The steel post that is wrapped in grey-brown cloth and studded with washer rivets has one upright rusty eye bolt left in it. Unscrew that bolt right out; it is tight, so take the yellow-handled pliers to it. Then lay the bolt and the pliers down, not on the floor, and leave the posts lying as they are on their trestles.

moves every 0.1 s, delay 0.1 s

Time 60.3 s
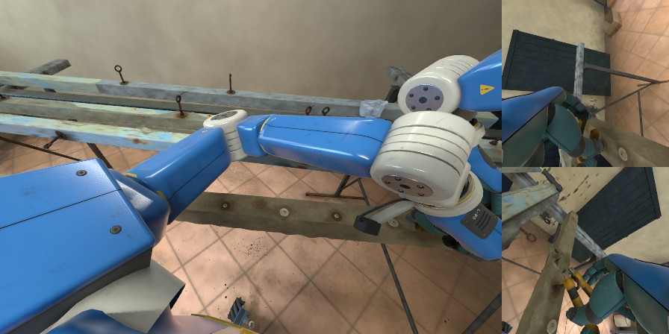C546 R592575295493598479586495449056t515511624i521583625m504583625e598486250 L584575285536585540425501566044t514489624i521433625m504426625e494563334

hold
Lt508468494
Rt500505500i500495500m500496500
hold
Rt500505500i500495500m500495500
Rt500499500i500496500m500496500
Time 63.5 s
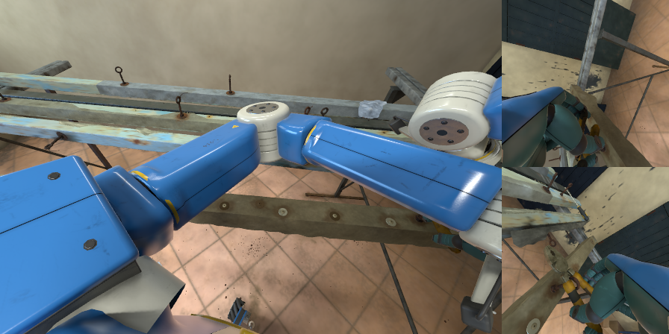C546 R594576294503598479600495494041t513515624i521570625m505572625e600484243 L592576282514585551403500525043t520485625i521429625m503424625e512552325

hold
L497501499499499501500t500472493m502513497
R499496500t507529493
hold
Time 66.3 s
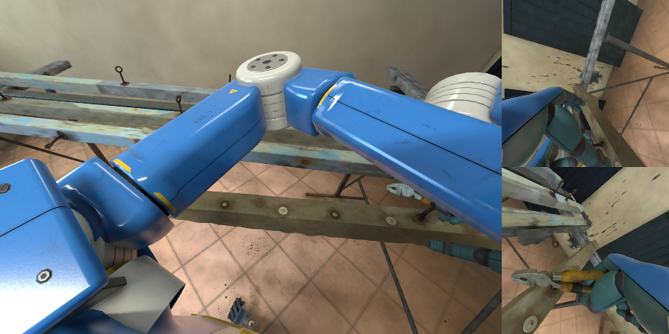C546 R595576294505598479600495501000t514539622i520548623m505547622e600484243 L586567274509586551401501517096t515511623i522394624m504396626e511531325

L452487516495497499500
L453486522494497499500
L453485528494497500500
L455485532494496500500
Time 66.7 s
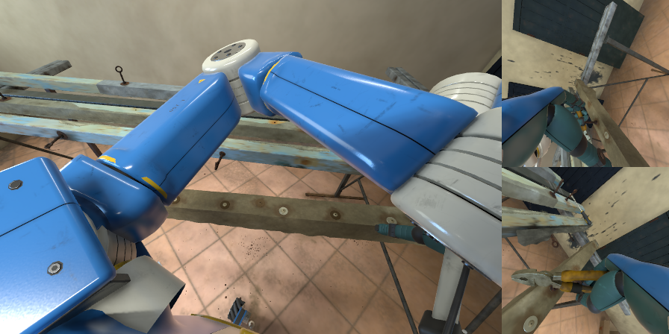C546 R595576294505598479600495501000t514539623i520548623m504547621e601484243 L565562280510589545401504514096t515513623i521394624m504393625e497532335

L455484533493496500500
L455484534493496500500
L456484534493497500500
L456485534493497500500
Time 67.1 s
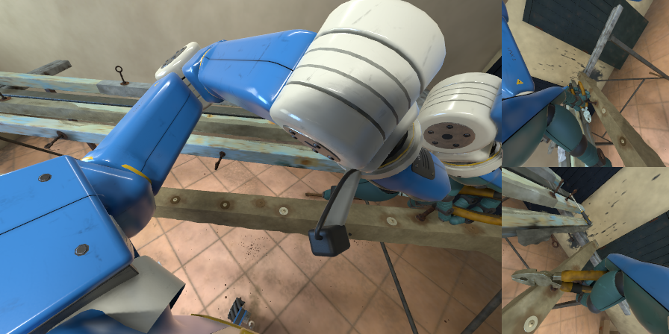C546 R595576294505598479600495501000t514539623i520548623m504547621e601484243 L549557290509592538401505510096t515513623i521394624m504393625e474536342

L457485534494497500500
Rt507523490i499488494m500497499 L456485535495497500500
L457484535495497500500
L457484535495497500500
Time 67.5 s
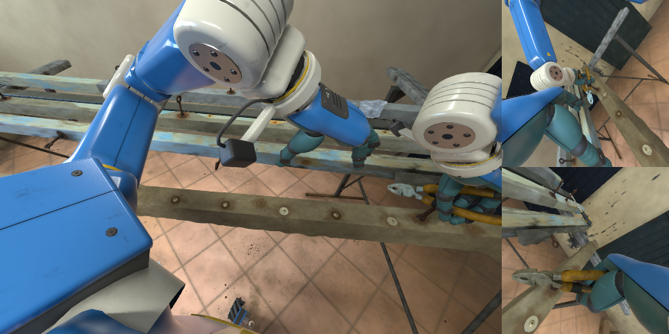C546 R595576294505598478600495501000t515539623i521548623m504547622e601484243 L530550305508595529400507505096t515513623i521394624m504393625e446541342

L457485536495497500500e447516480
Ri494488494 L456486538496498500500e454519479
L455486539496498500500e461517479
L456486537495497500500e469515481
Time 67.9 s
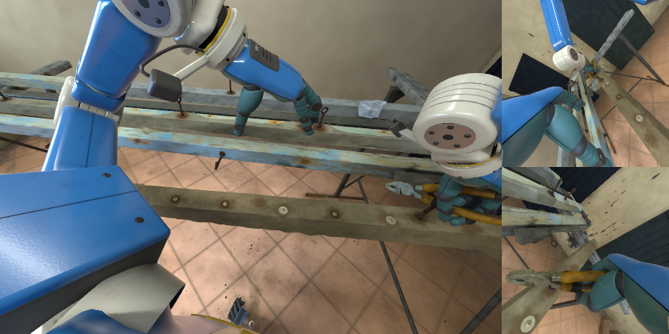C546 R595576294505598479600495501000t516539623i525547623m504546622e601484244 L512544319508597523400508501096t515513623i521394624m504393625e423548335

L457485535495497500500e476514484
Rt507522491i498486493m501497499 L470488525497498500500
L486494512
L498498503
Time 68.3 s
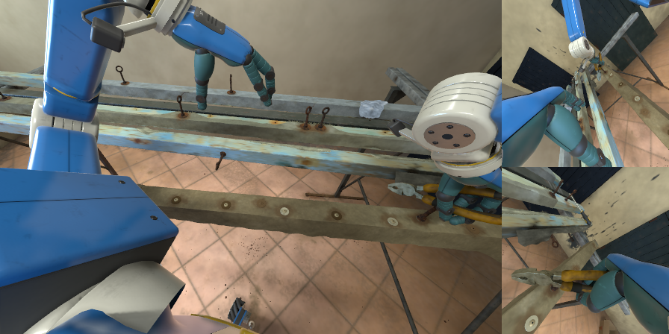C546 R595575294506598479600494501000t515540623i521548623m504546622e602484243 L497539331509598518400510498096t515513623i521394624m504393625e414554328

Ri498485492m500497498
hold
hold
Ri498485492
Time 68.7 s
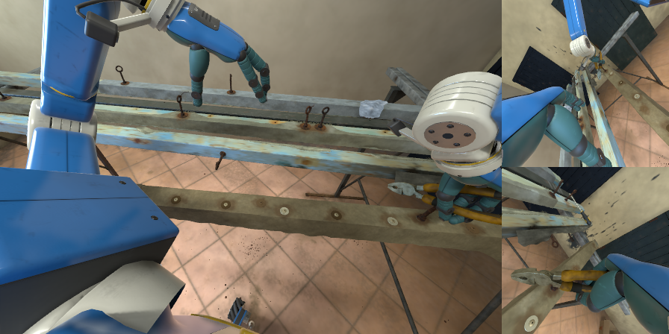C546 R595575294506598479600495501000t515539623i522548623m505545622e601484243 L496539332508598518400509498096t515513623i521394624m504393625e414554328

L503499500
L504500500
L504500500
Rm500498499
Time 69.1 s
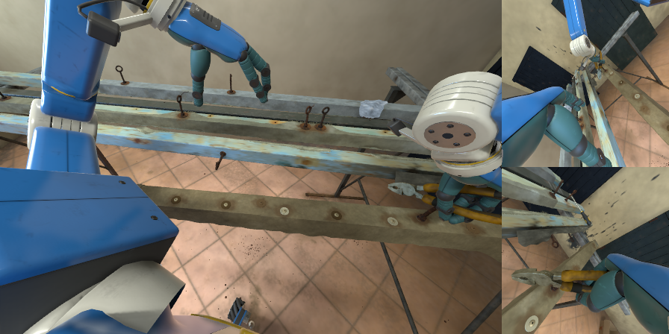C546 R595575294506598479600495501000t515539623i520548623m505545621e601484243 L496539332508598518400509497096t515513623i521394624m504393625e414553328

L502498499
Rt508522491
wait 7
Ri499484492
hold
hold
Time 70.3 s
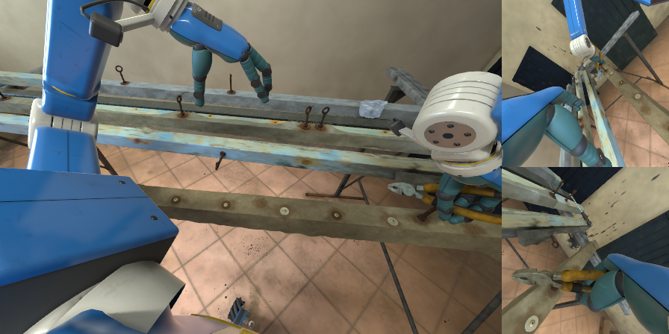C546 R595575294506598479600495501000t515539623i520548623m505545622e601484243 L497539332508598518400509498096t515513623i521394624m504393625e414553328

Ri498483491
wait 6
Rt508522491
hold
Ri498483490
hold
hold
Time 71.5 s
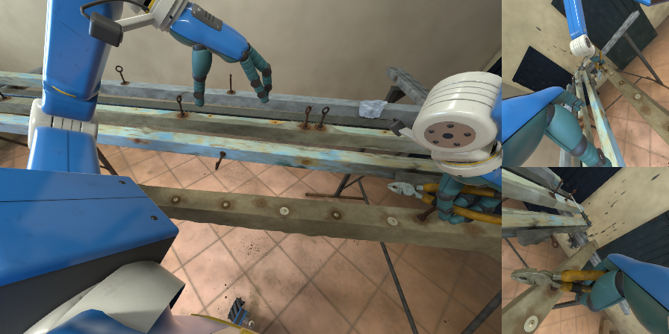C546 R595575294506598479600495501000t515539623i521547623m505545622e601484243 L497539332508598518400509498096t515513623i521394624m504393625e414553328

Ri498483491
hold
hold
hold
Ri498482490
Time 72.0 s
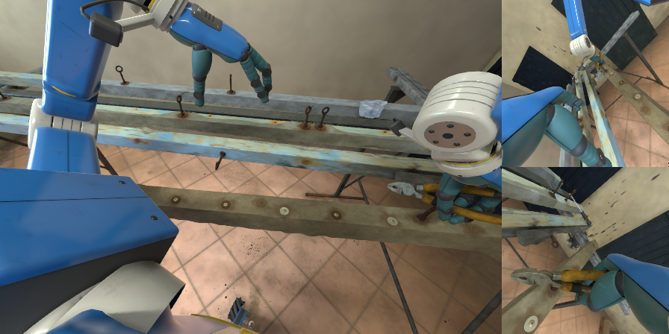C546 R595575294506598479600495501000t515539623i521547623m505545622e601484243 L497539332508598518400509498096t515513623i521394624m504393625e414553328

Rt509523491
hold
hold
hold
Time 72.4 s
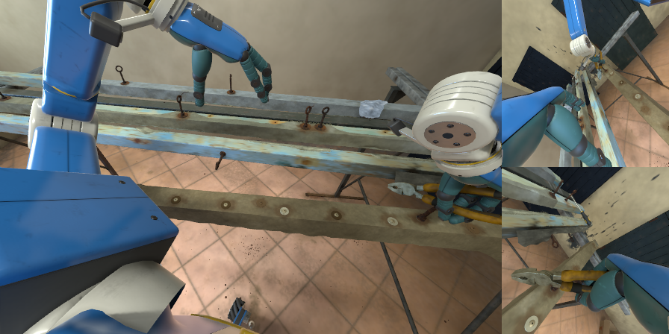C546 R595575294506598479600495501000t515539624i520548623m505545622e601484243 L497539332508598518400509498096t515513623i521394624m504393625e414553328

Rt509523490m500498500
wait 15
Ri499481490
hold
Rt509522491
hold
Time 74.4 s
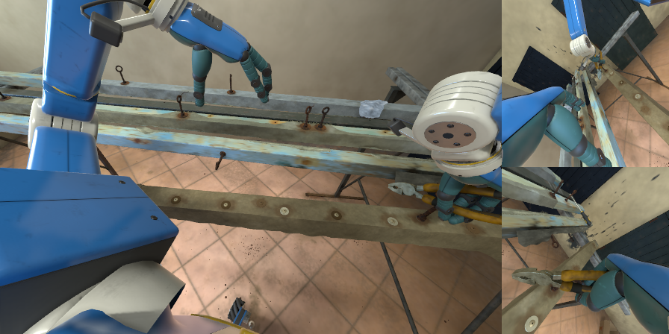C546 R595575294506598479600495501000t515539624i520548624m505545622e601484243 L497539332508598518400509498096t515513623i521394624m504393625e414553328

hold
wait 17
R500500498506500502500
R499501495511500503500
R498501492514500504500i499480489
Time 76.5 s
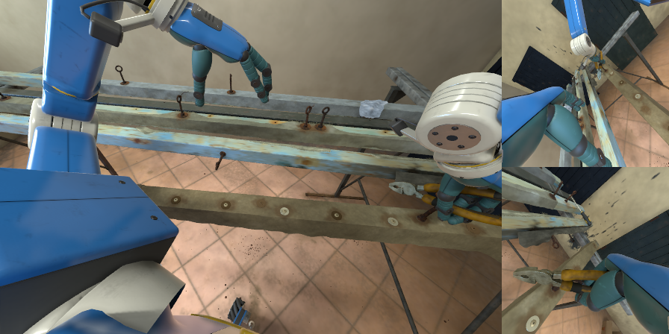C546 R595575294505598481600495501000t515539624i520548624m505545622e602483241 L497539332508598518400509498096t515513623i521394624m504393625e414553328

R497501491514500504500t508523490i499481489m500497498
R495501492514500505500t506517494i499486494m500499500
R493501494513501504500t503510497i500493497m500502501
R492501495513502504500
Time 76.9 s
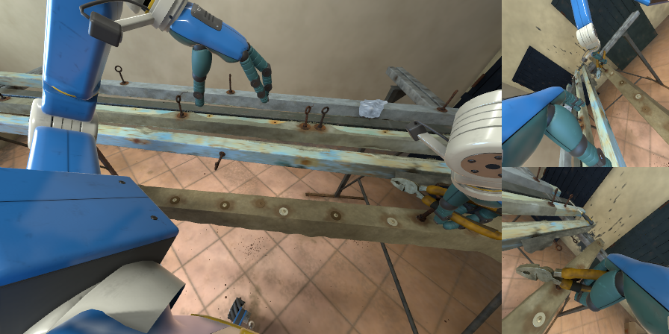C546 R593577292499600502600501501000t517539624i522549624m505544622e606483233 L497539332508598518400509498096t515513623i521394624m504393625e414553328

R490501497513503503500t502510497i498491496
R486502499511506503500
R483503501509509502500
R481504502507512501500
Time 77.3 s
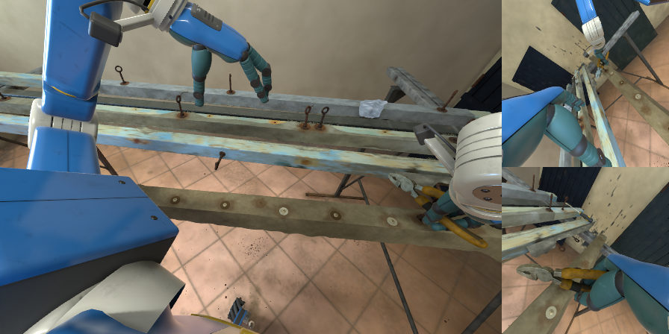C546 R588578293495598518600506495000t516538624i521550625m505546623e607483230 L497539332508598518400509498096t515513623i521394624m504393625e413553328

R481503503506513501500e482494522
R481503504506512501500
R481502503507512501500
R481503502507512501500
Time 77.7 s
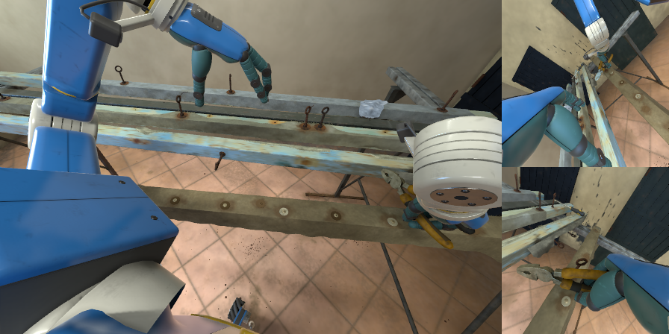C546 R581580295498596527598508480000t516538624i521550625m505546623e601481238 L497539332508598518400509498096t515513623i521394624m504393625e414553328

R481503502507512501500
R482504502506512501500
R482503502506512501500
R483503502506511501500
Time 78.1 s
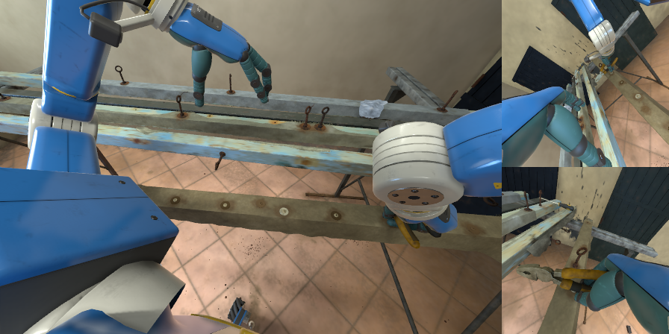C546 R573582297503593536593511464000t516538624i521550625m505546623e594481246 L497539332508598518400509498096t515513623i521394624m504393625e414553328

R484503501505509501500
R486504499504507501500
R488504499504507501500
R489504499504506501500
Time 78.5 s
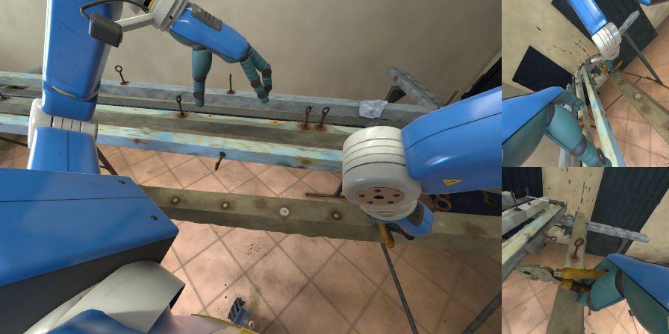C546 R568584298506591541588514455000t516538624i521550625m505546623e588482252 L497539332508598518400509498096t515513623i521394624m504393625e414553328

R490503499503506501500e487500509
R493502498
R497499498501502500500
hold
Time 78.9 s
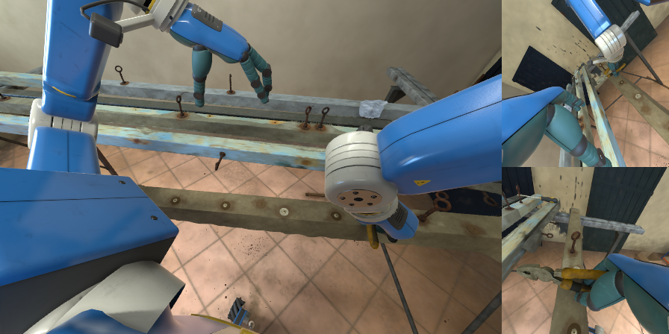C546 R564586298509589544584517448000t516538624i521550625m505546623e583482256 L497539332508598518400509498096t515513623i521394624m504393625e414553328

hold
hold
hold
hold
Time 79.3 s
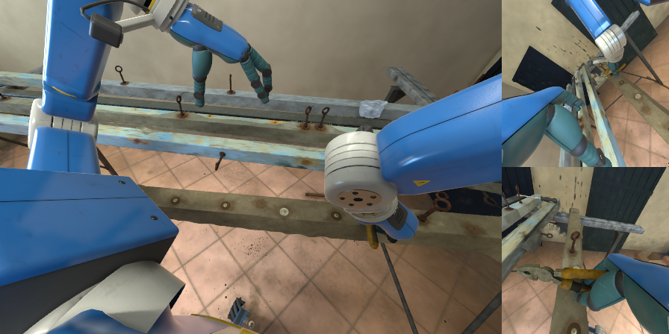C546 R564586298509589544584517448000t516538624i521550625m505546623e583482256 L497539332508598518400509498096t515513623i521394624m504393625e414553328

R500498500
hold
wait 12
Rt501510497
hold
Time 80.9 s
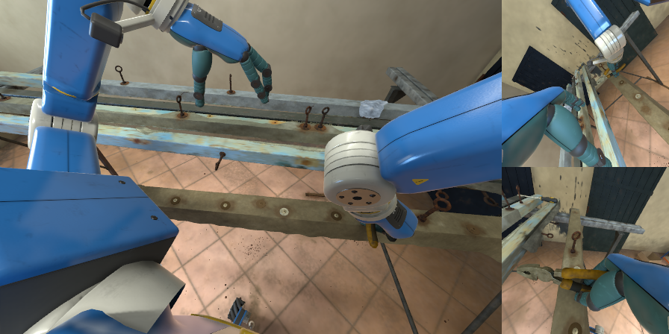C546 R564586299509589544584517448000t516538624i521550625m505546623e583482256 L497539332508598518400509498096t515513623i521394624m504393625e414553328

hold
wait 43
Rt503510497
hold
hold
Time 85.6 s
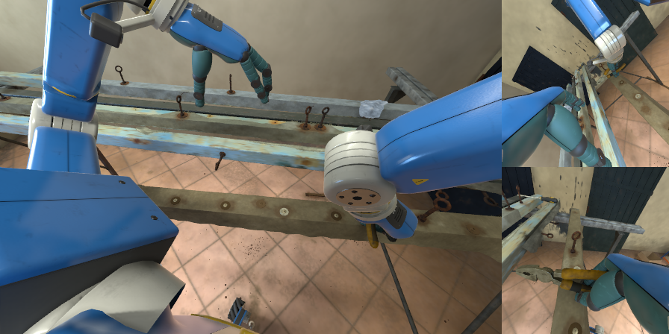C546 R564586299509589544584517448000t516538624i521550625m505546623e583482256 L497539332508598518400509498096t515513623i521394624m504393625e414553328

R501499498498495499500
R501500498496490499500
R502500498494488498500
R502500498494488498500
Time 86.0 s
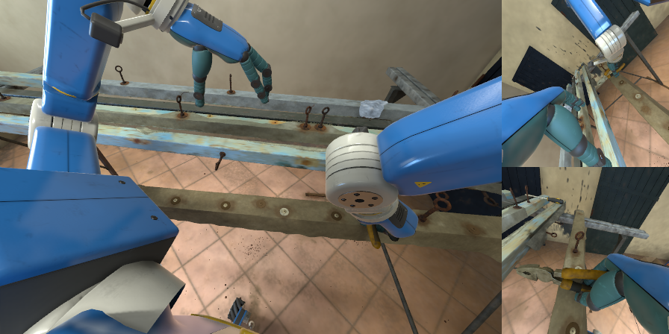C546 R564587298506591541588515455000t516538624i521550625m505546623e584482256 L497539332508598518400509498096t515513623i521394624m504393625e414553328

R502500498494488498500
R501500498494488499500
R501500499494488499500
R501501498495489499500
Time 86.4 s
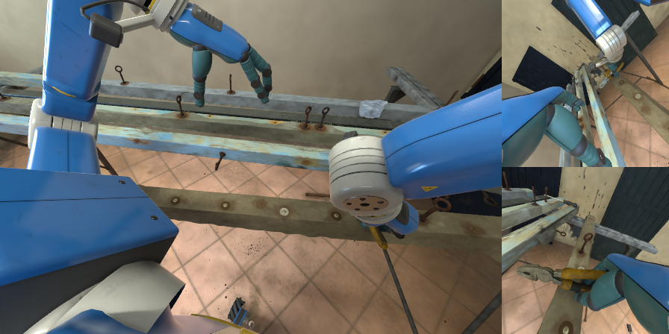C546 R564587298502594534595509469000t516538624i521550625m505546623e586483256 L497539332508598518400509498096t515513623i521394624m504393625e414553328

R501502498497493499500
R501502498
hold
R500499498t500511496i499493497
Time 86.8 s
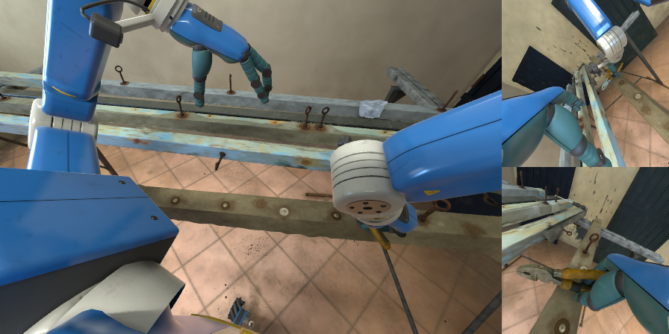C546 R565589298500595530597507477000t516538624i521550625m505546623e587484256 L497539332508598518400509498096t515513623i521394624m504393625e414553328

hold
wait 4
R500500498
hold
hold
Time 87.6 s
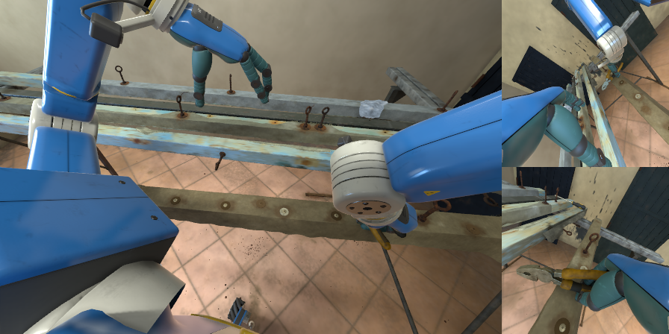C546 R564589298500595530597507477000t515539624i521550625m505546623e587484257 L497539332508598518400509498096t515513623i521394624m504393625e414553328

Rt501513496i499491497m500499500
Rt502516494i499489495
Rt502518493i499487495m500498499
Rt502519492i499487494
Rt501509496i500496498m499506501
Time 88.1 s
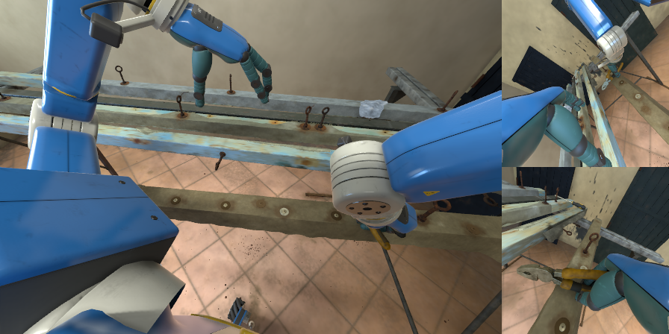C546 R564589298500595530597507477000t515540623i521550625m505545623e587484257 L497539332508598518400509498096t515513623i521394624m504393625e414553328

Rt500493500i500510500m499517502
Rt500483501i501522502m500521503
Rt500481502i501518501m500516502
Rt500482501i500517500m500513501
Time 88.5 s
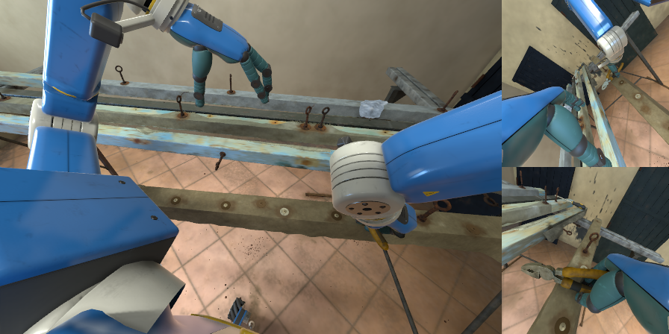C546 R564589298500595530597507477007t515535623i521556624m504559624e587484257 L497539332508598518400509498096t515513623i521394624m504393625e414553328

Ri499516499m500507500
R502500499t500498500i499514500
Rt500502500
Rt500504500i500508501
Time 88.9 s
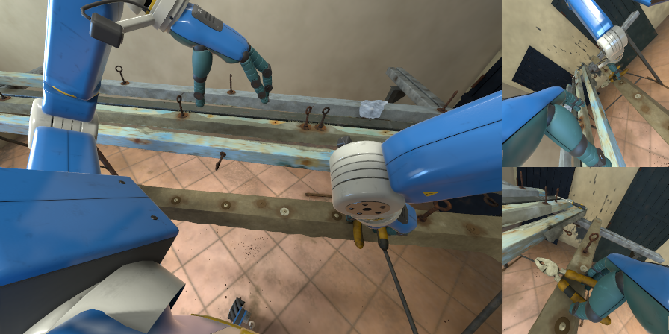C546 R564589298500595530597507477037t515518624i521571624m504571625e587484257 L497539332508598518400509498096t515513623i521394624m504393625e414553328

Rt500507499i500502501m500498499
Rt500512498i500496500m500497499
Rt501517497i500491500m500495499
Rt502518496i500489499m500495499
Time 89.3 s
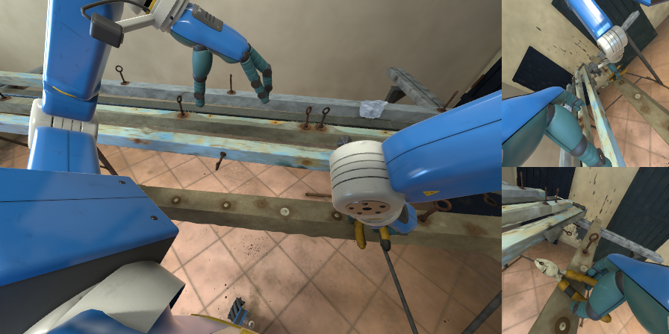C546 R565589298501595530597507477035t515522624i521575624m504570625e587484257 L497539332508598518400509498096t515513623i521394624m504393625e414553328

Rt501514497
Rt501509498i500493499m500498500
Rt501506499i500496500
Rt501504499i500497500m500501501
